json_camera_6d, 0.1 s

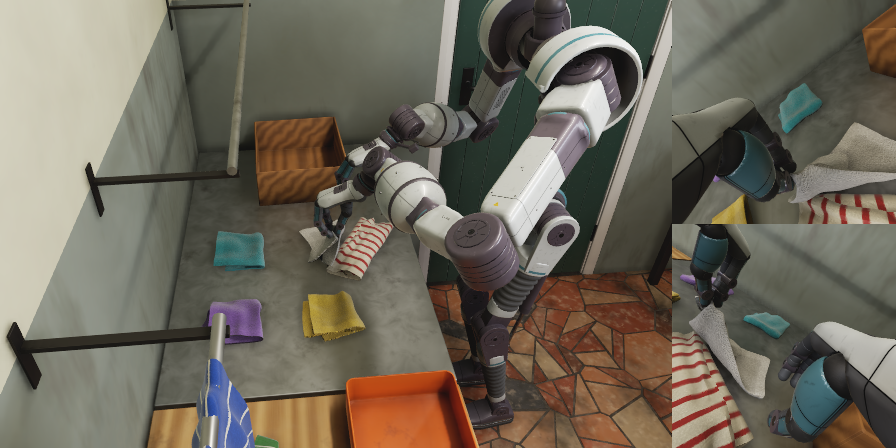R 64 -106 1785, -18 85 50, -96 -4 -27, 44, tips 21 25 153, 30 90 154, 6 91 154. L -12 13 1608, -8 80 60, 100 6 5, 0, tips 19 -43 154, 31 -61 155, 6 -62 155. Base. Camera 1913, -1 -80 -60
{"right": {"position": [0.064, -0.106, 1.785], "rotation": [0.211, 0.530, -0.821, -0.961, -0.041, -0.274], "gripper": 0.044, "thumb": [0.021, 0.025, 0.153], "index": [0.030, 0.090, 0.154], "middle": [0.006, 0.091, 0.154]}, "left": {"position": [-0.012, 0.013, 1.608], "rotation": [-0.009, -0.603, 0.798, 0.997, 0.056, 0.054], "gripper": 0.000, "thumb": [0.019, -0.043, 0.154], "index": [0.031, -0.061, 0.155], "middle": [0.006, -0.062, 0.155]}, "base": [0.000, 0.000, 0.000]}

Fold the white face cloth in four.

{"right": {"position": [0.064, -0.106, 1.785], "rotation": [0.211, 0.530, -0.821, -0.961, -0.040, -0.273], "gripper": 0.045, "thumb": [0.022, 0.025, 0.153], "index": [0.030, 0.091, 0.155], "middle": [0.006, 0.090, 0.155]}, "left": {"position": [-0.010, 0.018, 1.605], "rotation": [-0.088, -0.593, 0.800, 0.992, 0.017, 0.121], "gripper": 0.000, "thumb": [0.024, -0.071, 0.144], "index": [0.029, -0.045, 0.147], "middle": [0.007, -0.053, 0.150]}, "base": [0.000, 0.000, 0.000]}
